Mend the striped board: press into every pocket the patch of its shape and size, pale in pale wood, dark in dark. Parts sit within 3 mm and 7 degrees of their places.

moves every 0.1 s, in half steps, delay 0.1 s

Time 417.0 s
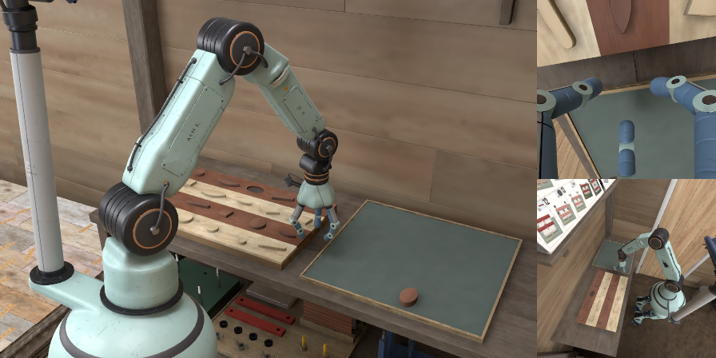C528 R527707557499600500594501533055t500464646i531518647m470518647e482577526

R579500420
R579502422498496499500
R581500420498496499500
R581500420498496499500
R579500422499496498500
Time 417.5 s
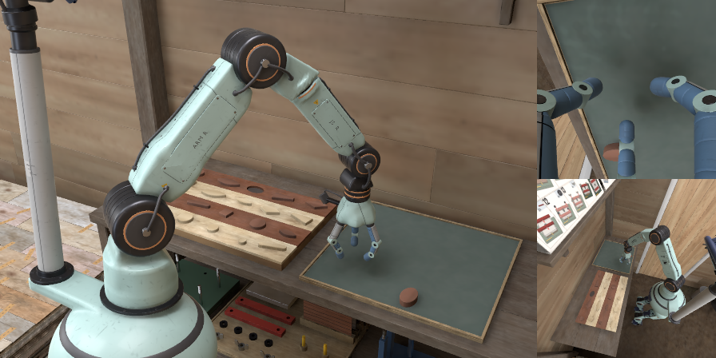C528 R551707533499600500593501538055t500464646i531518647m470518647e494582516

R577500421499496498500
R577502421500496500500
R567512433500496500500
R553522450499496498500
R533528469
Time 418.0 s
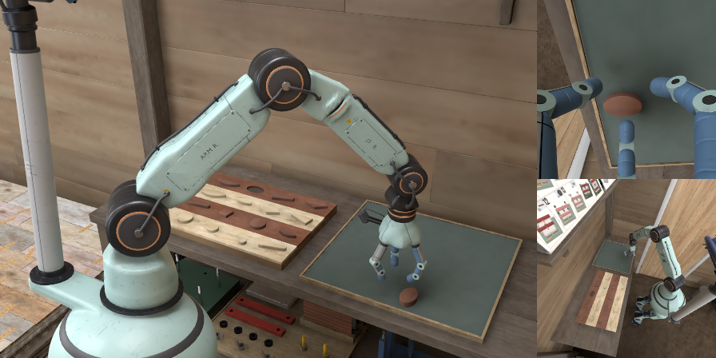C528 R569709515499600500591501541055t500464646i531518647m470518647e505590507

R517532482499498498500
R508532494
R502532499500500500500
R500526500
R500516500
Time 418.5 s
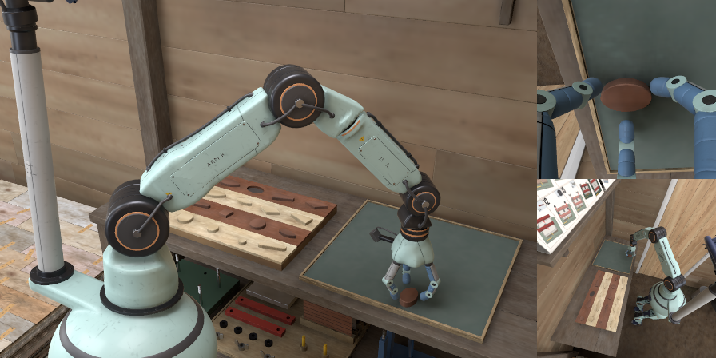C528 R572717512499600500591501542055t500464646i531518647m470518647e509596506

hold
R499502502
hold
hold
Rt500506500i494497500m505497500
Rt500501500i498499500m502499500
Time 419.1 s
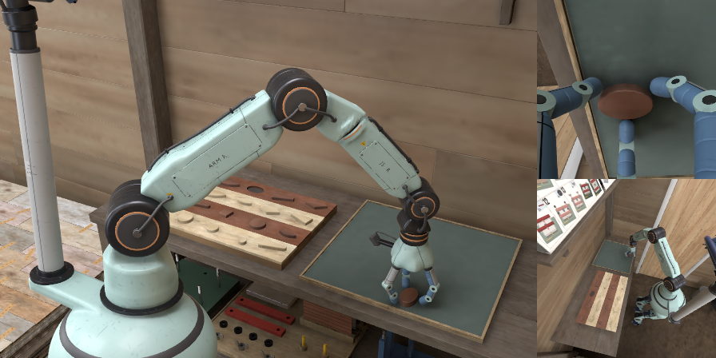C528 R572719512499600500591501542055t500465646i531518647m470518647e509596507

Rt500503500i495497499m505497499
Rt500505500i495497500m504497500
Rt500505500
Rt500505500i496498500m504498500
Rt500502499i497498498
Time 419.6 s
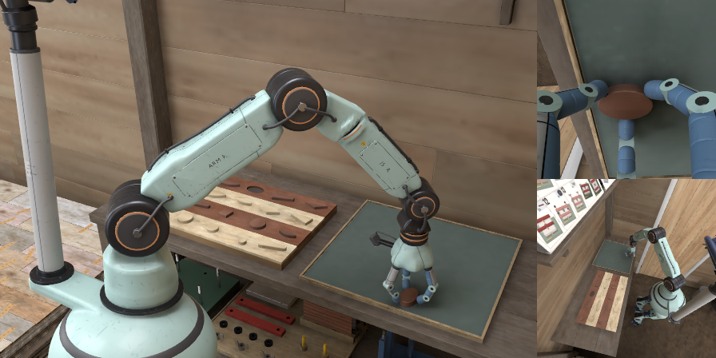C528 R572719512500600500591501542042t500470647i525514647m475515647e509596507

Rt500502499i496498498m504497498
R500498500m504497498
R500484500
R498468501500498500500i497499499
R488460513500492500500
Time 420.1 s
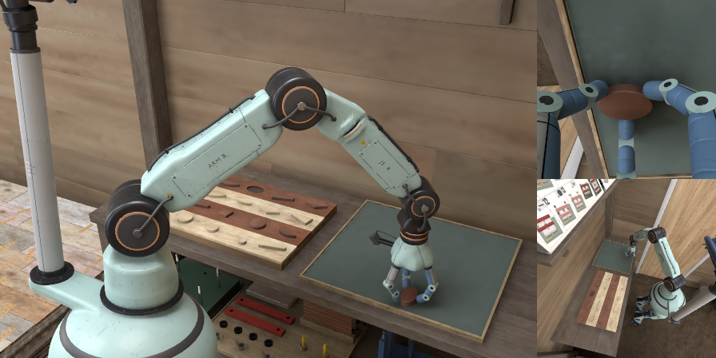C528 R572716512500600500591500542042t500470647i524514646m475514646e508594506

R478458529500484500500
R464464550500476500500
R453476566500472500500
R443488580499470502500
R438496587499470502500
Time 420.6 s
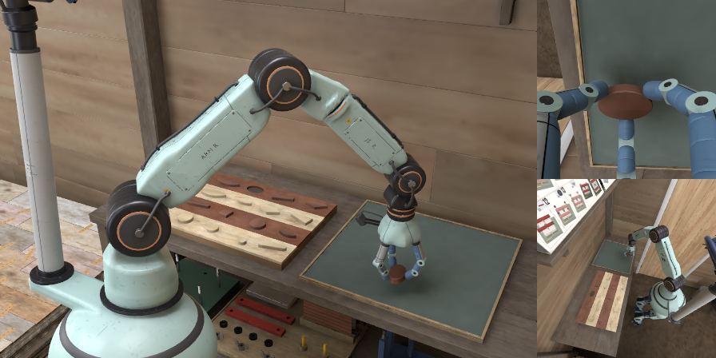C528 R563707524500600500581500559042t500470647i524514646m475514646e499586513

R434500594500468500500
R436500591500468500500
R436500593502468501500
R435500590501470502500
R434500594501470502500
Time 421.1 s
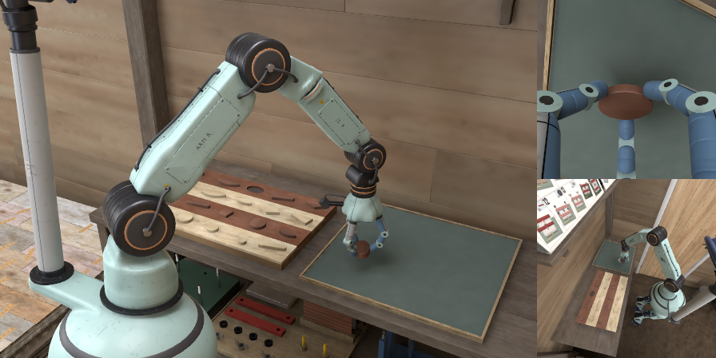C528 R546707549500600499560500580042t500470647i524514646m475514646e489582525

R435500590502470501500
R434500592500468500500
R434500592500468500500
R436500591502470501500
R436500591501470502500
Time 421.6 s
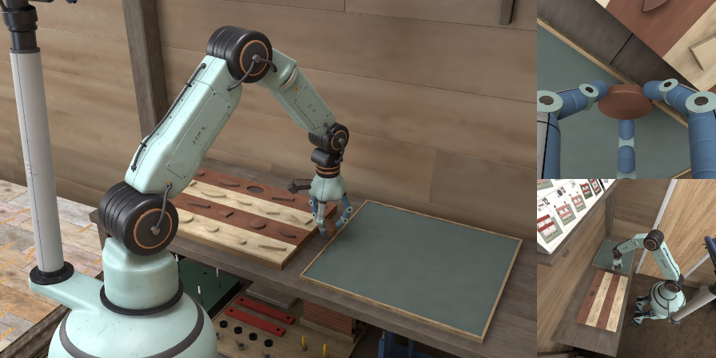C528 R528707574500600499535501594042t500470647i524514646m475514646e480582536

R434500592501468502500
R434500592502468501500
R432500592500470500500
R435500590500470500500
R434500592502470501500
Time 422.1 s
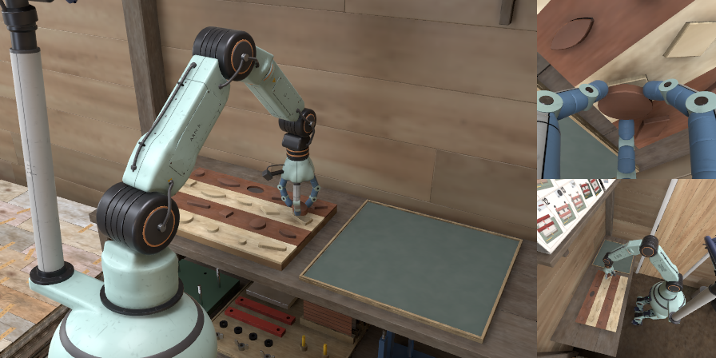C528 R510707599500600499506501600042t500470647i524514646m475514646e472587548

R434500594502468501500
R435500590501468502500
R435500590501470502500
R436500591502470501500
R437500589500470500500
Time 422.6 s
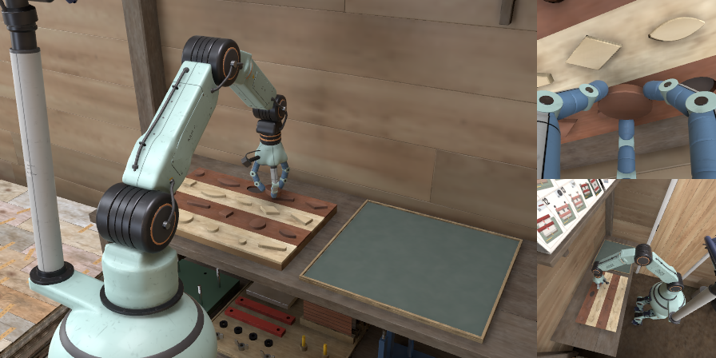C528 R493707623500600499477501597042t500470647i524514646m475514646e464595560

R448500571500472500500
R465500547502478501500
R484500523502488501500
R496500507502496501500
hold
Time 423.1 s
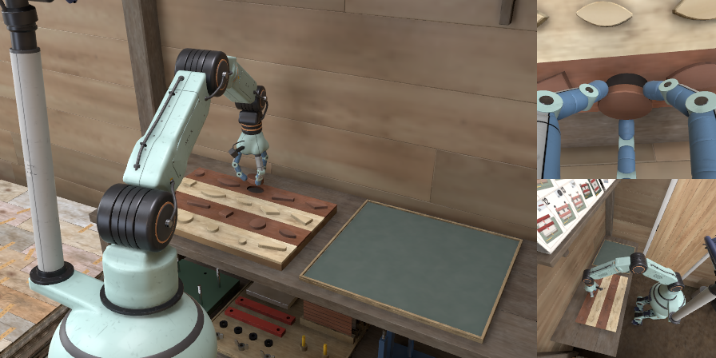C528 R483707637500600499459501591042t500470647i524514646m475514646e460602566

hold
R501514498
R498526499500498500500
R498528499
R500524500
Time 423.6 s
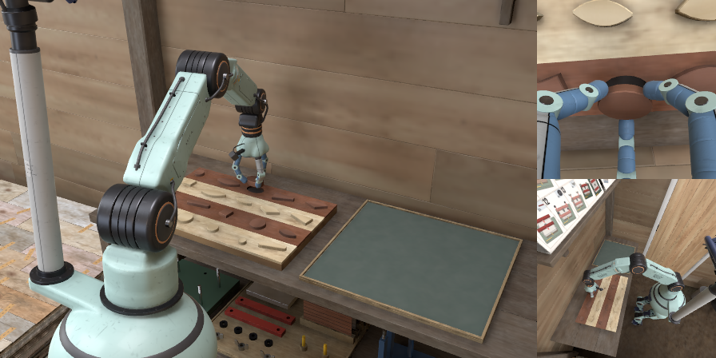C528 R482711637500600499458500591042t500470647i524514646m475514646e460604567

R501518498
R500514500
R500510500
R500508500
R500504500
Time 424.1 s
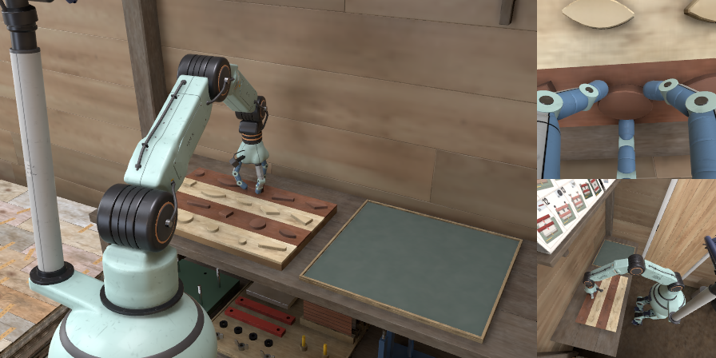C528 R482715637500600499458500591042t500470647i524514646m475514646e461606567

hold
hold
Rt500501500i499500500m502499500
Rt500501500i499500500m501500500
Rt500498500i502501500m498501500
Rt500496500i503502500m497502500
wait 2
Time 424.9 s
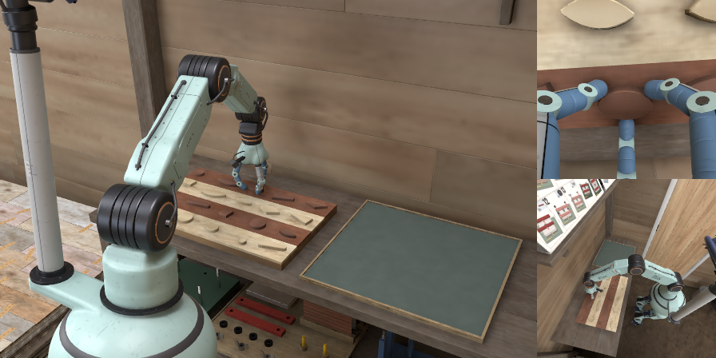C528 R482715637500600500458500591046t500468647i526515646m473515646e461606567

Rm498501500
hold
R500496500t500499500
R500488500
R499482498i502501500
R494484490
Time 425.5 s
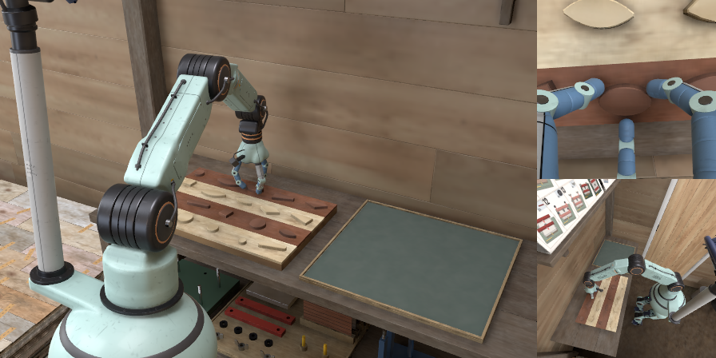C528 R482713637500600500458500591050t500466647i528516646m471517646e460604567

R487492480t500501500
R479498470
R482502473
R490508483
R497510495
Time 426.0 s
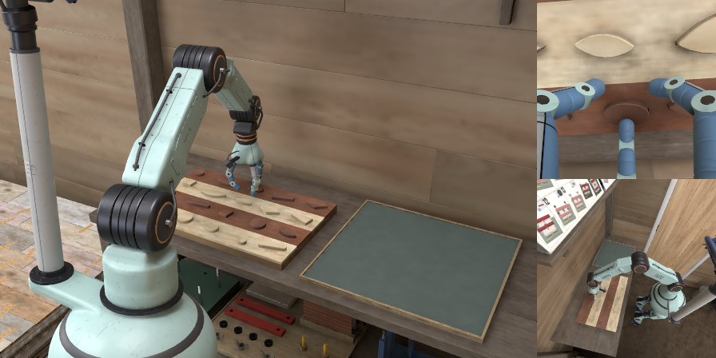C528 R479713631500600500458500591051t500467647i529517646m471517646e459598564

R500510500
hold
Rm499501501
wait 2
R501482496t500487500i510506500m486508501
R503456488498504499500t500476500i521512500m473516500
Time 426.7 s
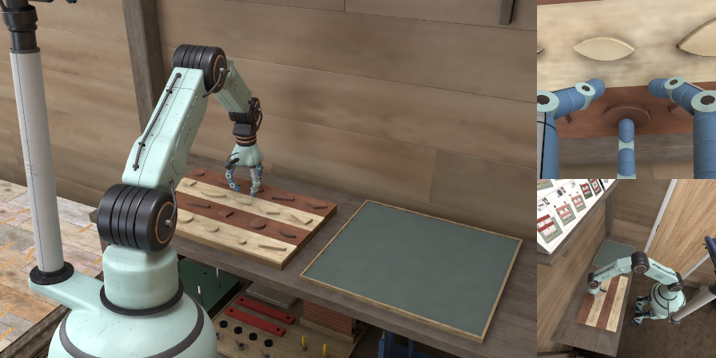C528 R479713631500600500458500591051t500467647i529517646m471516646e459598564

R513432474500510500500t500468500i528516500m469518499
R522422456499514502500m480511500
R532428436499518502500m492505499
R537438423498520499500m499501500
R541452416498520499500
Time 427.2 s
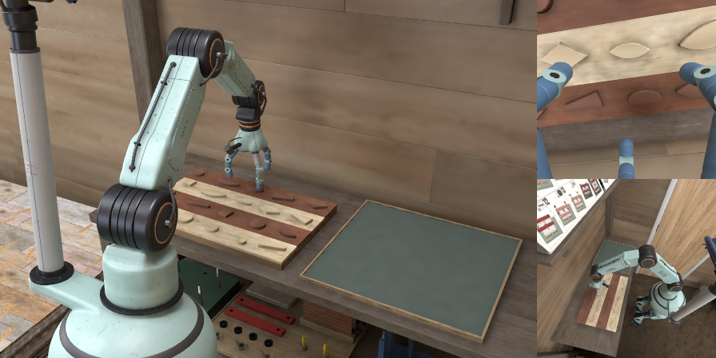C528 R484695620500600500469500595119t500433647i558533647m441534646e459582550

R544464414498520499500
R544480412498520499500
R541494416498518501500
R543500416498520501500
R544500414498520499500
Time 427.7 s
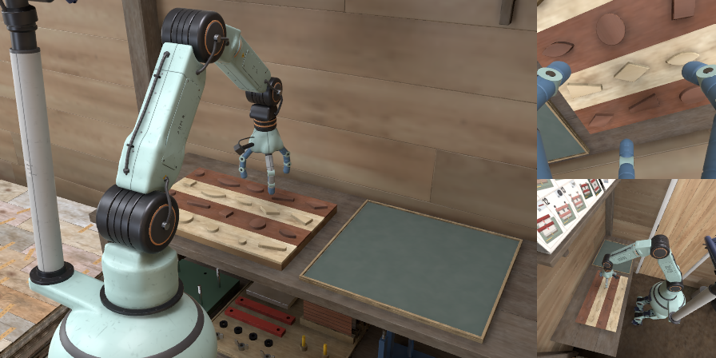C528 R495689596499600500487500599120t500432647i559534647m441534646e462572536

R542500414500518500500
R542500414500518500500
R542500414498520499500
R541500416498520499500
R541500416498520499500
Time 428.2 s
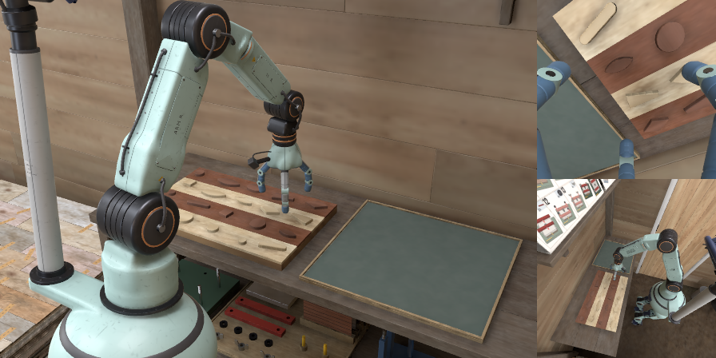C528 R507689573499600500506500600120t500432647i559534647m441534646e464567525

R541500416498520499500
R544500414498520499500
R544500414498518499500
R542500414498520499500
R542500414498520499500
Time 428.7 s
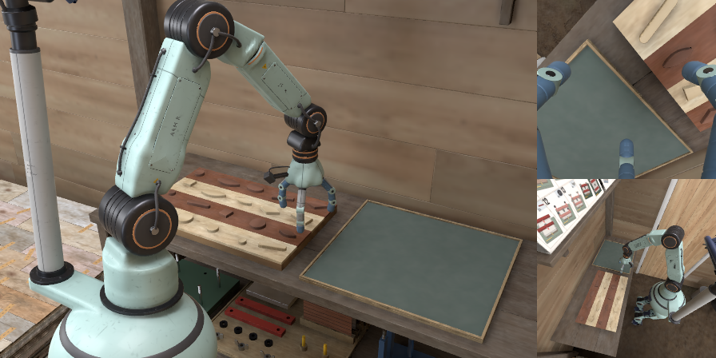C528 R519689547499600500526500597120t500432647i559534647m441534646e467564516

R541500416498518499500
R541500418498518499500
R532500434499518498500
R523500454499514498500
R512500478498508499500
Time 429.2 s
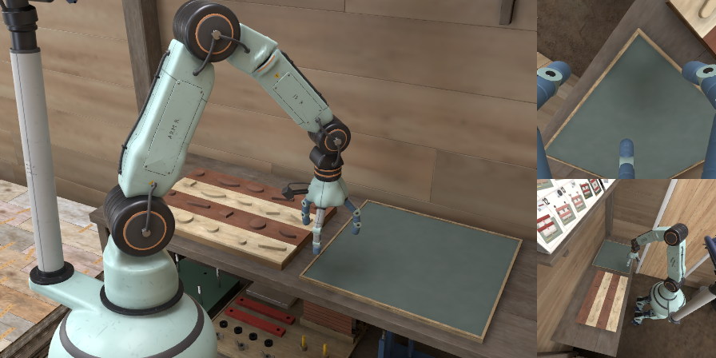C528 R528689529499600501540500592120t500432647i559534647m441534646e470564510

hold
hold
hold
hold
hold
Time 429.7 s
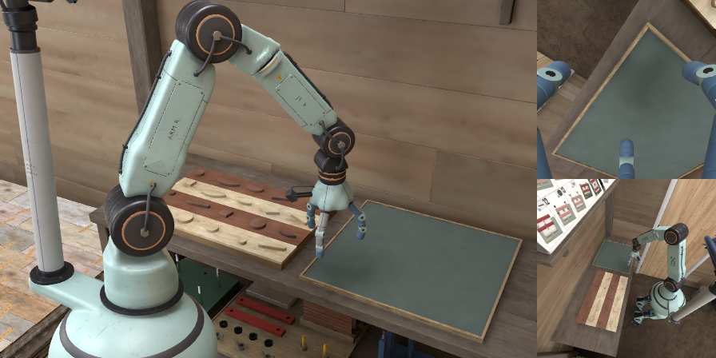C528 R529689528499600500542500591120t500432647i559534647m441534646e471564510

hold
hold
hold
hold
hold
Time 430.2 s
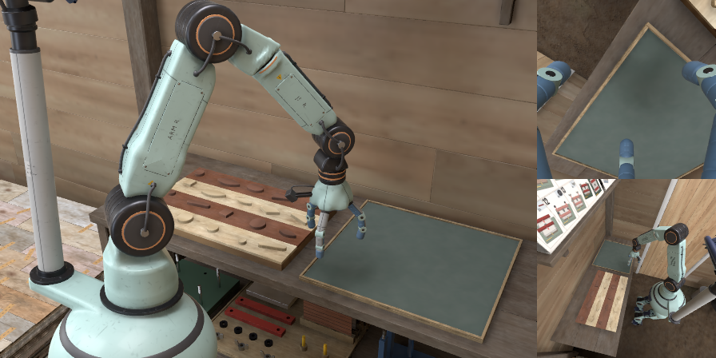C528 R529689528499600500542501591120t500432647i559534647m441534646e471564510

hold
hold
hold
hold
hold
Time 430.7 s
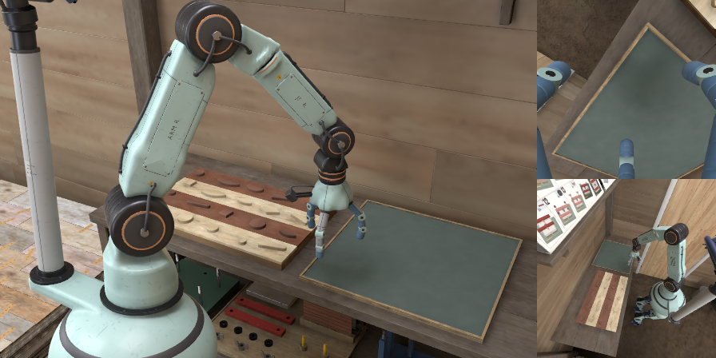C528 R529689528499600500542501591120t500432647i559534647m441534646e471564510

done
